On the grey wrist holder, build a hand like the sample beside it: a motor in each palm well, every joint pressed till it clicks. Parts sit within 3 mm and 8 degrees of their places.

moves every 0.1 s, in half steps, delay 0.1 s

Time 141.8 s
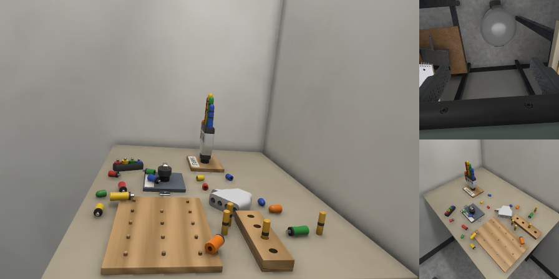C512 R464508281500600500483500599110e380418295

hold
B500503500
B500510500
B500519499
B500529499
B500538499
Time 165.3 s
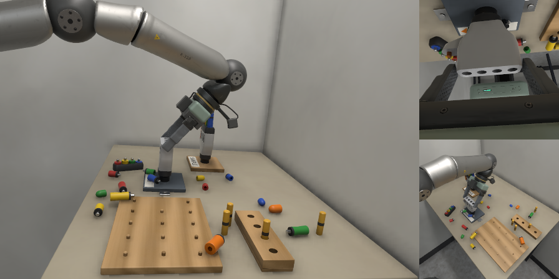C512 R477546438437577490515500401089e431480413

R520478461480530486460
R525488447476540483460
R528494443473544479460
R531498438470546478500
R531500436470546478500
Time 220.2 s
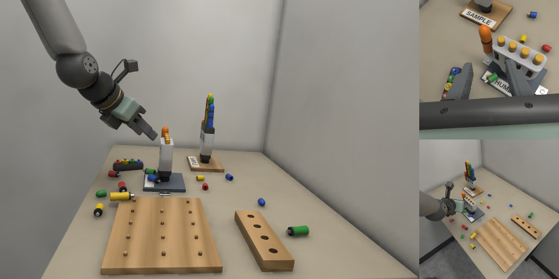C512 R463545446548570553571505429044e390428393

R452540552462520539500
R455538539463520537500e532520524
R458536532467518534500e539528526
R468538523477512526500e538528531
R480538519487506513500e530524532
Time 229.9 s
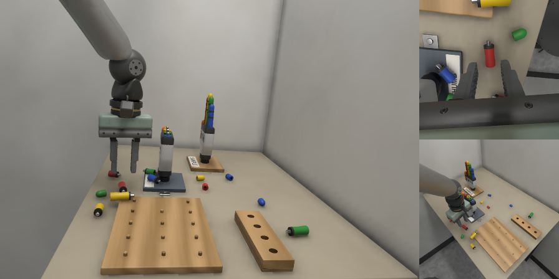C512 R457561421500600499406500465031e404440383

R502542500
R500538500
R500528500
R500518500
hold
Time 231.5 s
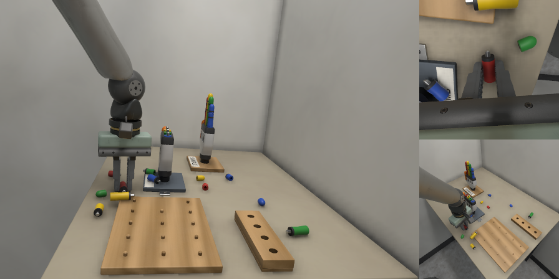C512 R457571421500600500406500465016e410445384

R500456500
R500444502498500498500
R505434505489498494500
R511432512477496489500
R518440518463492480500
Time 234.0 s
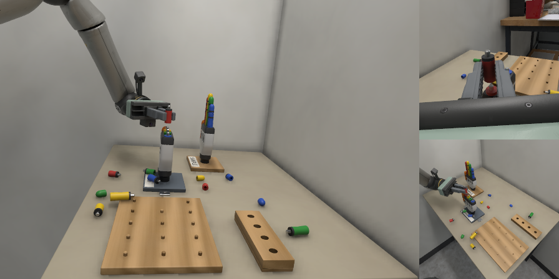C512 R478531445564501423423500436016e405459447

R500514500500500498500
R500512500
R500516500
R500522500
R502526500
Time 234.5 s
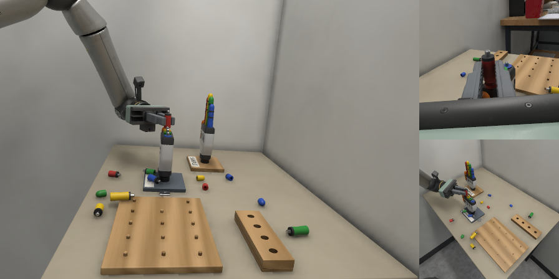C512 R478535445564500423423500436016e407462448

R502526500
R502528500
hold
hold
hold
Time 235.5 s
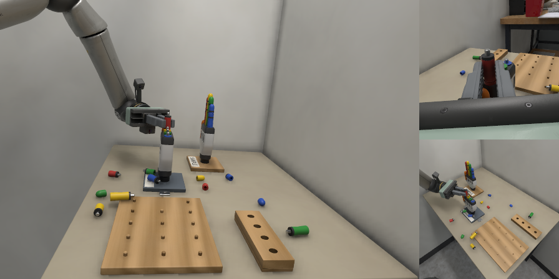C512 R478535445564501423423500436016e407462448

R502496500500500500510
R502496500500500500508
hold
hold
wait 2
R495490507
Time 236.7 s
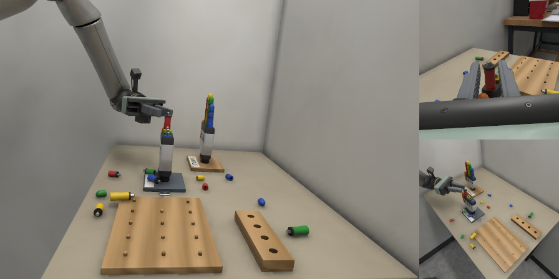C512 R474529448570505429429493430024e402454445

R494512481490460537500
R494516481486454540500
R494516481482452539500
R492516483479450535500
R491516488479450533500
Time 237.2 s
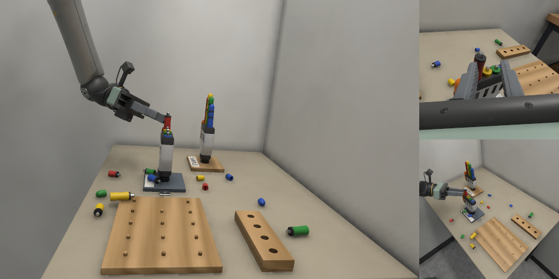C512 R473533443589526462473462411030e394438431

R489516488476450532500
R489516488474450530500
R490516490474450528500
R488516492473450525500
R486516493470448523500
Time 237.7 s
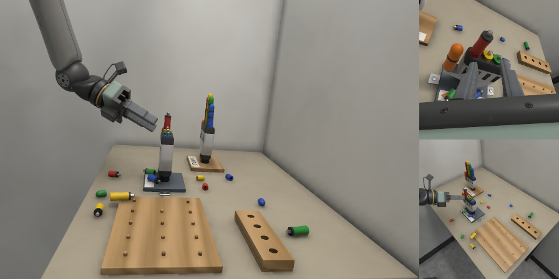C512 R470537441590544494523442422030e388430420

R487516495470448523500
R487516495472448521500
R485518497472446521500
R484518500469446519500
R482516502469446519500
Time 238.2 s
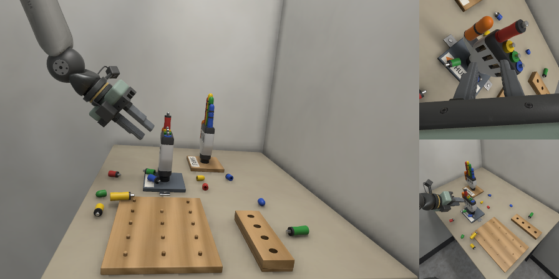C512 R466541439574563521566434465030e383425409

R482516502471446519500
R482516500473446516500
R480518500471444517500
R480518502471444517500
R482518502473444516500
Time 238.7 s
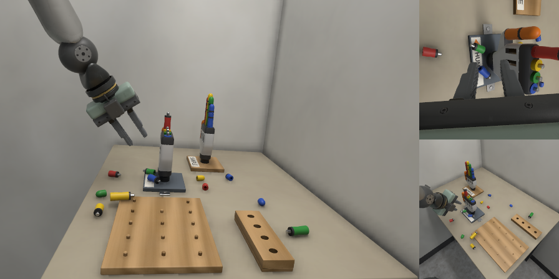C512 R460547440544584532580447529030e386426391

R482516502475444516500
R482516502475444518500
R479516505476444520500
R479516505476444520500
R479516505476444520500
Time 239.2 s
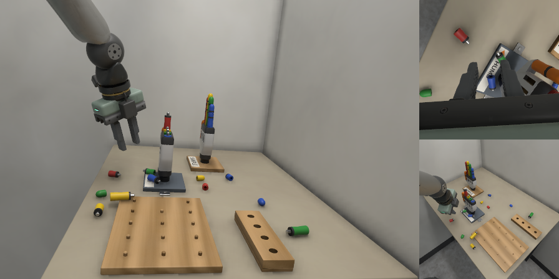C512 R455551440516595527560469573030e397436375

R479518505476444522500
R479516505477446524500
R480516502478452521500
R480524504483464516500
R482530504490476512500
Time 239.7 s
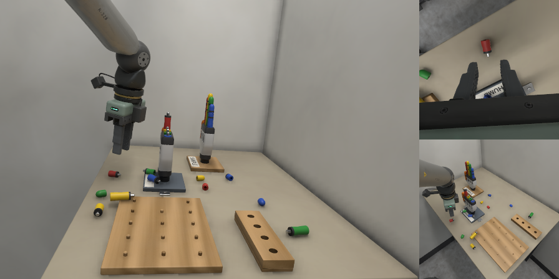C512 R449556441486599505517497598030e412449377

R490526502495488507500
R496520501
hold
hold
R500500500
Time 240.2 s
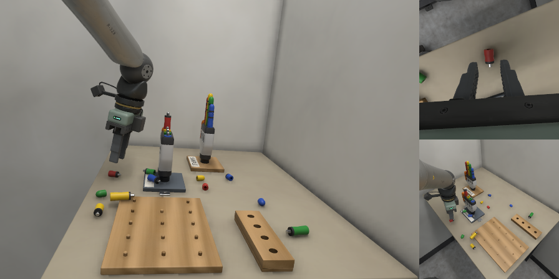C512 R447561442483598502512500599030e415452379

hold
R500504500
R498518500e508510498
R497532503e515518501
R495538503e515520505
R496538501e513518505
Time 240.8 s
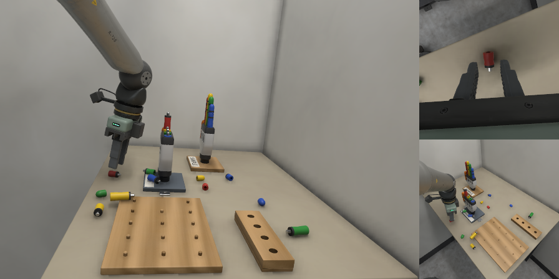C512 R447566442483598502512500599030e417454379

R498528498e511512504
R498516500e507506503
R498508500e502502502
Re500502500
hold
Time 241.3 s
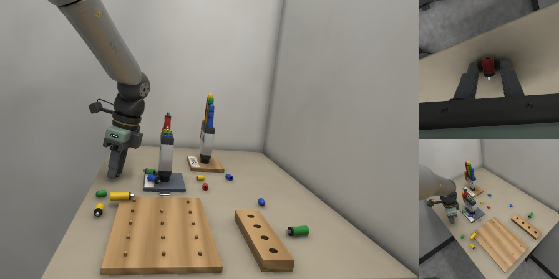C512 R446571442483599502512500599030e419457380

R500498500500500500470
hold
R500500500
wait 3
R500490500
R500476500500500498500
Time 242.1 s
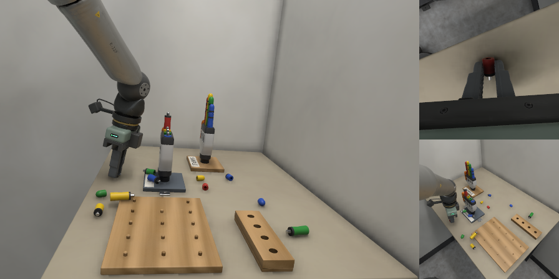C512 R446571442483598502512500599015e419457380

R506464501496502491500
R515456503492506483500
R528450504487508468500e455438539
R540446503481512453500e443428558
R542442505480514445500
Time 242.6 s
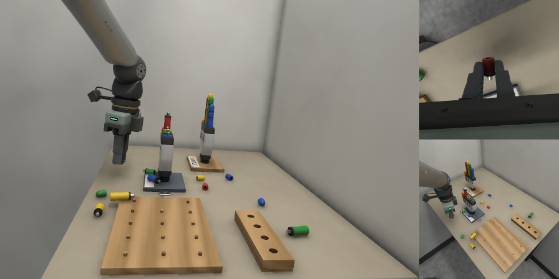C512 R450561442497600497516504599015e412447385

R546438504477514444500
R546436504477514444500
R546436504477514442500
R546434504477514442500e475488561
R544436505477514442500e491502553
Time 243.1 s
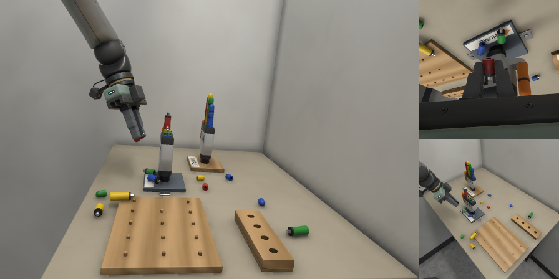C512 R463542444551581472535510593015e395432408

R544438503478516439500e504514554
R540438505478516439500
R538440506477514442500
R534446507478514446500
R526464505482512457500
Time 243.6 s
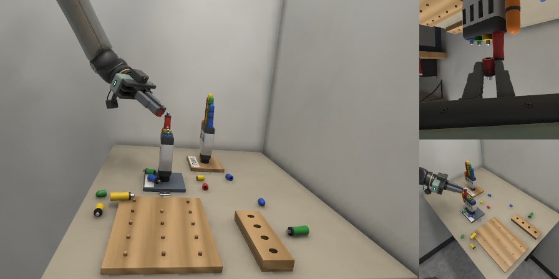C512 R474525445579536450552504585015e398438423

R517484502488508472500
R508502500495504485500
R502512500
R500510498
hold
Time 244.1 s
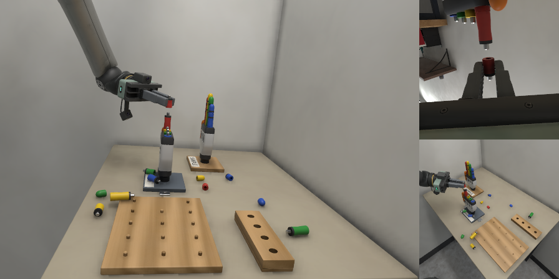C512 R478522446581517444557499582015e401443429

hold
hold
R500508500
R500514500
R500514500
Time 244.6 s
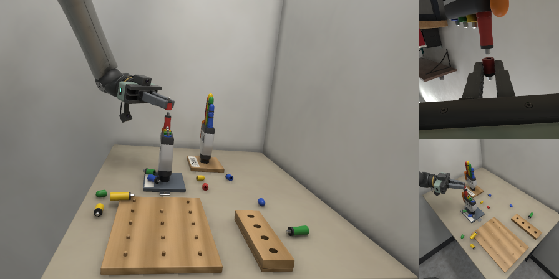C512 R478524446581517444557499582015e402443429

R500512500
R500516500
R500518500
R500520500
R500528500501500504500
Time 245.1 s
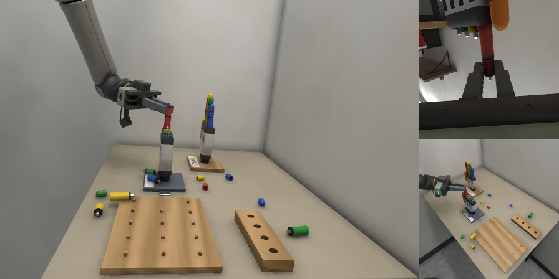C512 R478526446582515444557499582015e404446431

R500530500
hold
hold
hold
R502512500
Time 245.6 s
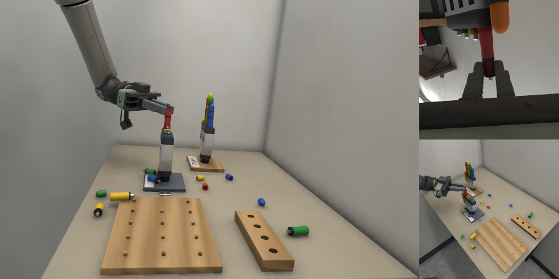C512 R477527446582513444557499582015e404447431

R502500500
R502496500
hold
hold
R502496500500500498510
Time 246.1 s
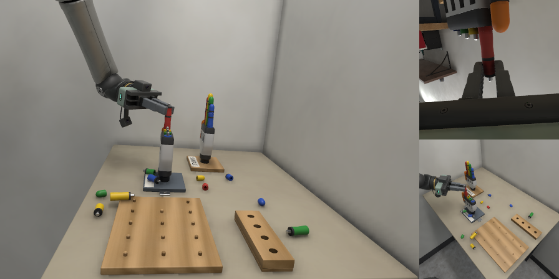C512 R478527446581518444557500582015e403445430

R500496500500500498508
R500500500
hold
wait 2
R495492503
R489482507500500502500
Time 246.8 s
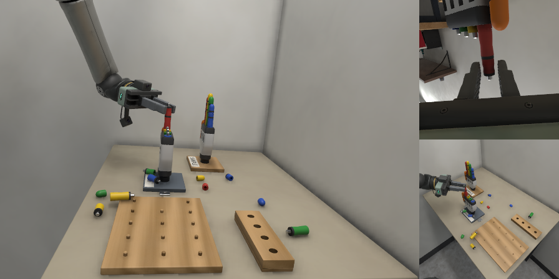C512 R478526446581517444557500582023e403445430

R485472505501504504500
R489468498503510505500
R505472476509520512500e496484474
R522482452515530521506
R534488439521538528500
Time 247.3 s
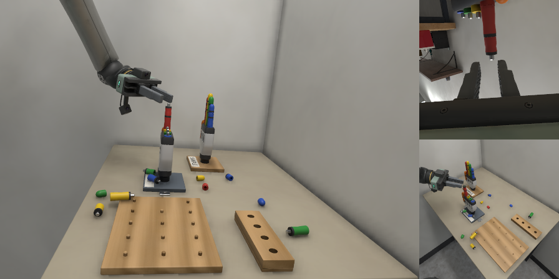C512 R477519443573526436566501575023e400440425

R536492439525542529500
R537498445531540528500
R536504451535538527500
R534512462539538526500
R535522472542536523500
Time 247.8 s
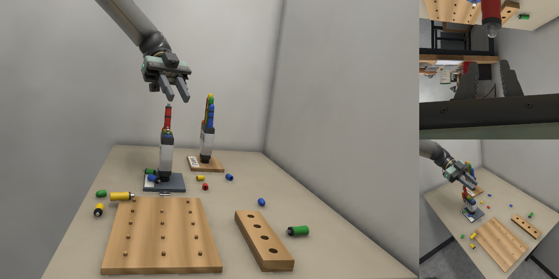C512 R487518428534561428589505546029e408444414

R534530486545534519500e547542461
R533538501548532514500e547548461
R534550515551530509500e543548464
R532558526550528505500e539546465
R533568538549526499500e533544466
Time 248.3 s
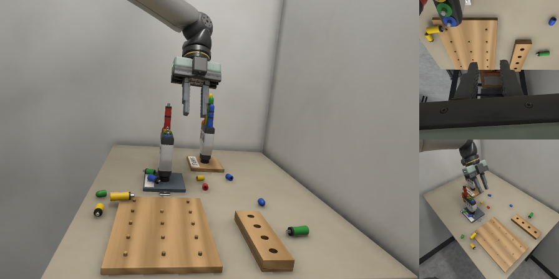C512 R496529428504591459598504518029e420456404

R532578544544524496500
R530590541528514496500
R525596531
R514584517
R505564503
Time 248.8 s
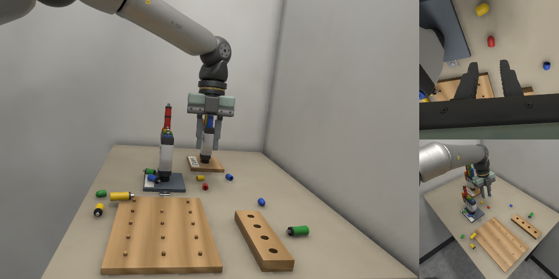C512 R504550437501599484600500505029e427468403

R501542496e511522493
R500526498
R500512498
hold
R500500500
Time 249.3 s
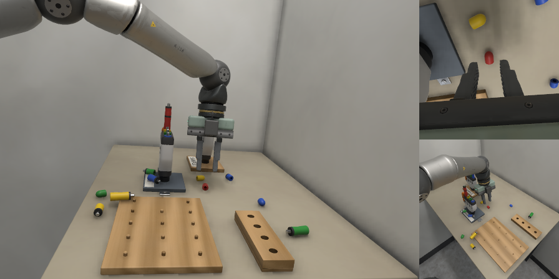C512 R504561437501599484600500505029e430474403

hold
R500502498
R502516498
R501532496
R501540496
R499540496
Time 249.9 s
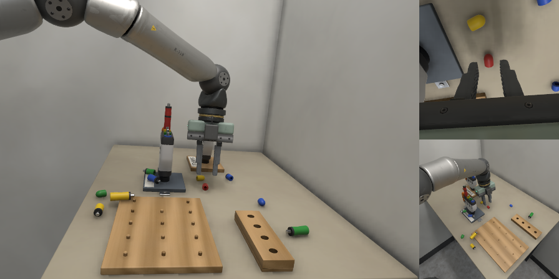C512 R505564437501599484600500505029e431475403

R500530498
R500518498
hold
hold
R500500500500500500471
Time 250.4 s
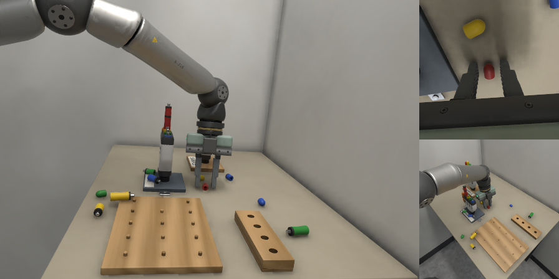C512 R504571436501599484600500505029e432478403

hold
hold
hold
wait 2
R500488500
R500474500500500502500
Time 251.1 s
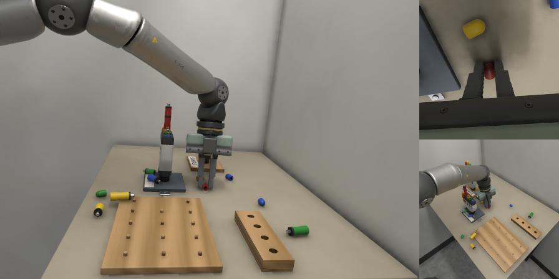C512 R504571436501599484600500505014e432478403

R496458499503500505500
R489448496507498513500
R479440486516496527500
R469440480526494541500
R462440478535492546500e512534454
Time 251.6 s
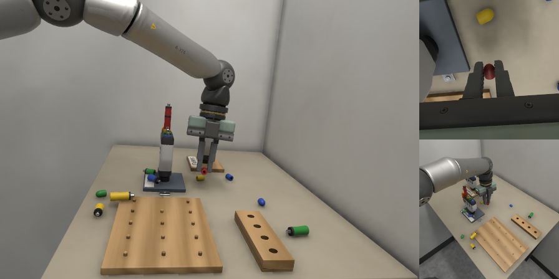C512 R501558434486599492599514508014e431477398

R459436482543490544500
R461434488550492540500
R463434498553494535500
R464436506557494528500
R467438516562496523500
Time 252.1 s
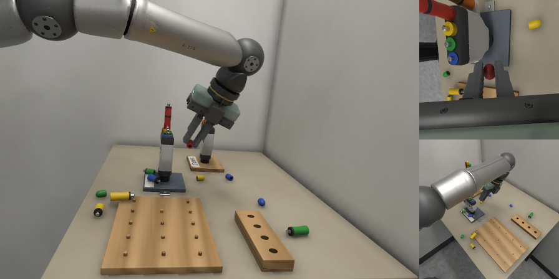C512 R491541431454585526588540526014e433483388

R466440524563500517500
R470440529564504510500e487516421
R471440533564506504500
R473444537565508498500
R476446540562512494500
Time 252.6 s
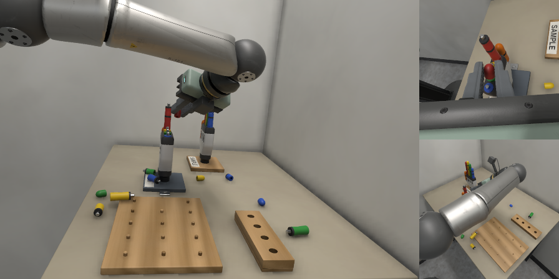C512 R482523439445545571584524549014e429487364

R480452537556514492500
R483472533541512491500
R485492524523508495500e491526467
R491508514
R497516505502500500500
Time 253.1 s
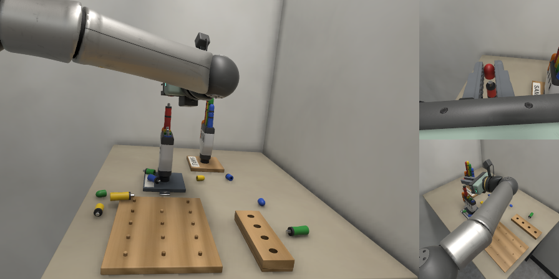C512 R477515447455518587589500546014e425493352

R500512500
hold
hold
hold
R500508500
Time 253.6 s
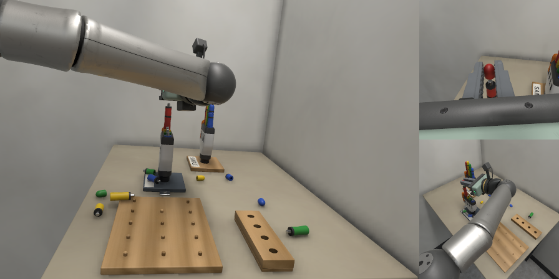C512 R477517447455518587589500546014e425494353

R498514500
R498514500
R500512500
R500514500
R500520500
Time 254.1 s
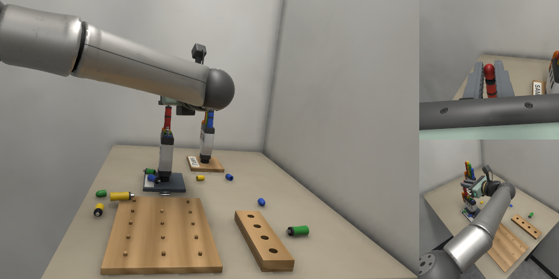C512 R476519447455517587589500546014e425495352

R502524500
R500528500
R500522500
hold
hold
R500510500
